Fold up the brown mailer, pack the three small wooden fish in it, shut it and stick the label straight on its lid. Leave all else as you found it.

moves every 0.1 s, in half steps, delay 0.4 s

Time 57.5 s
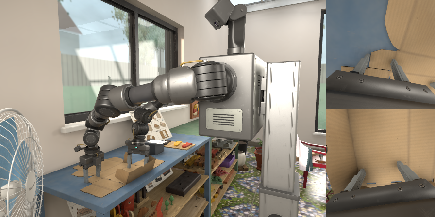C505 R463609536492598482408500540090e516504567 L413610507494599510553494584060e450512456

L505492511
L505488511
L505482511505502496500
L501480508505500496500
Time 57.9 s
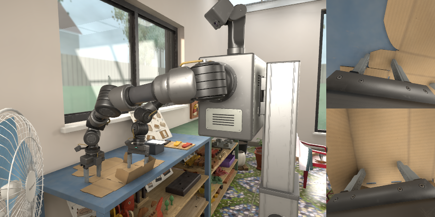C505 R463609536492598482408500540090e516504567 L413610507494599510553495585061e450512456

L498474506506500495500
L503472510508502493500
L505472511509502494500
L505476511509502494500
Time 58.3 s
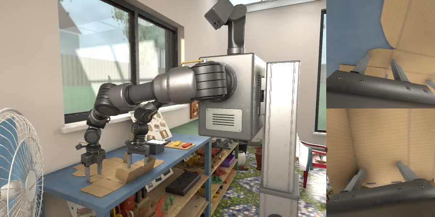C505 R463609536492598482408500540090e516504567 L414607509494599511554494584060e449510455

L492486494510500493500
L480504476511500491500
L476530468511502491500
L480548473511502491500
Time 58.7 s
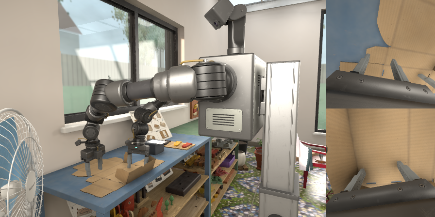C505 R463609536492598482408500540090e516504567 L415602510497599515554488583060e447506452

L489548487
L499538502504500498500
L505520516
L509508519
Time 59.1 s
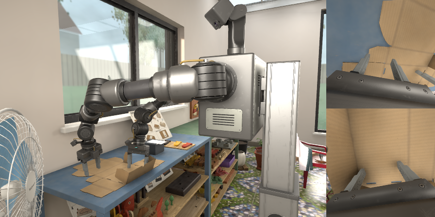C505 R463609536492598482408500540090e516504567 L413601507502597524554479582060e444507444

L509498519505502496500
L505488514511502491500
L503474510519502487500
L503462510523502485500
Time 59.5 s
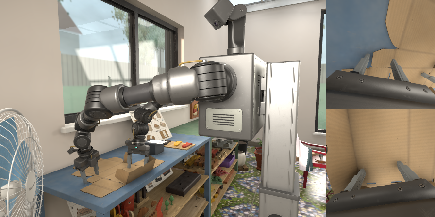C505 R463609536492598482408500540090e516504567 L412608505505596527554475581060e444512443

L505456514525504483500
L509454521525504483500
L518460533519502487500
L522470541514500491500
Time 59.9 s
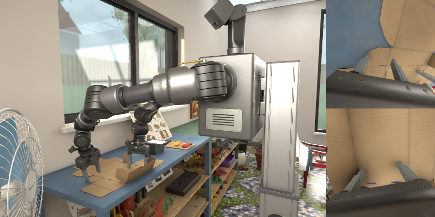C505 R463609536492598482408500540090e516504567 L414605508509594533553468578060e443511441

L529484548
L529496551
L528506550
L524516545
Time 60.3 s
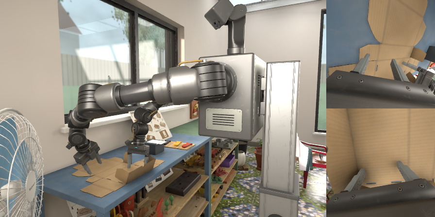C505 R463609536492598482408500540090e516504567 L416596511518586547551451571060e441510434

L521526540496500502500
L518532536492500504500
L516538532488500506500
L513540527486498509500
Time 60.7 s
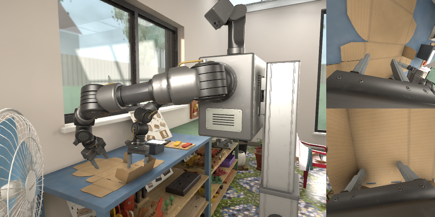C505 R463609536492598482408500540090e516504567 L422594521520584550550447569060e442510438

L509538519481498513500
L505532514477496515500
L501520508
L498506503492498504500
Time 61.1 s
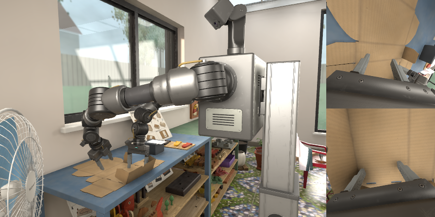C505 R463609536492598482408500540090e516504567 L426598527519586547551451571060e446513447

L490486493495500504500
L486466485494500505500
L480452476e475450477
L475452470495500504465
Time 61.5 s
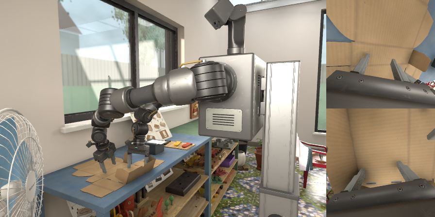C505 R463609536492598481408500540090e516504567 L428605531510593535553465578060e452514458

L453484456483498513500
L436518446470494525500
L443534453464494528500
L464526468468494526500
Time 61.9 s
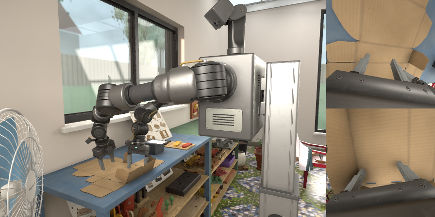C505 R463609536492598482408500540090e516504567 L426599528507595532553469579060e449508456

L485516484481496516500
hold
L497506500499500502500
hold
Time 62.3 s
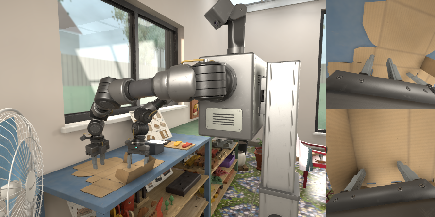C505 R463609536492598482408500540090e516504567 L417599518494598517554489584029e450505459

hold
L498502503500500500505
hold
hold
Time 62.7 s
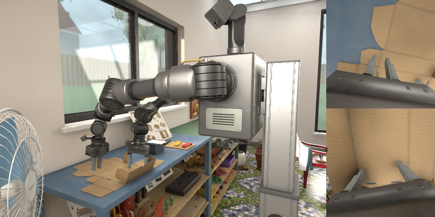C505 R463609536492598481408500540090e516504567 L415600516487599508553500585025e453505462

hold
L497496500
L497482500
L495466494500500497530
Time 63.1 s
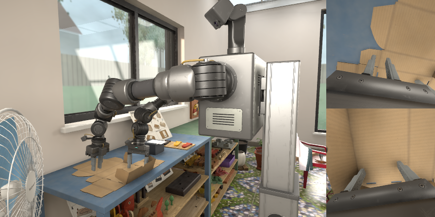C505 R463609536492598481408500540090e516504567 L415600516486599508553500585030e453505462

L492452484501502491500
L486472465504502488500
L481516449504502488500
L482564447503500490500
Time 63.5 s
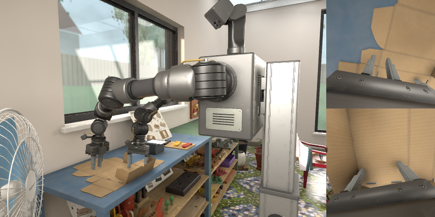C505 R463609536492598482408500540090e516504567 L415599516486599509553500585030e452504462

L486590465
L492580484
L497546498
hold
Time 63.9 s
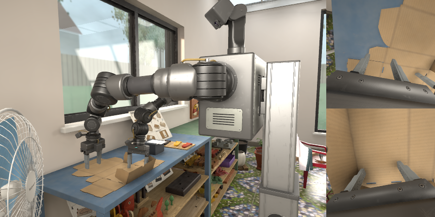C505 R463609536492598481408500540090e516504567 L413594510492599511554495584060e448500454

hold
hold
hold
L505512504
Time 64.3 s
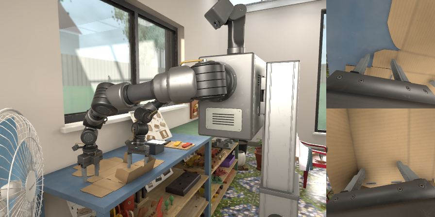C505 R463609536492598481408500540090e516504567 L412607505495599511553493584060e448510453

L512520507
L515518511
L511510515
L510504517
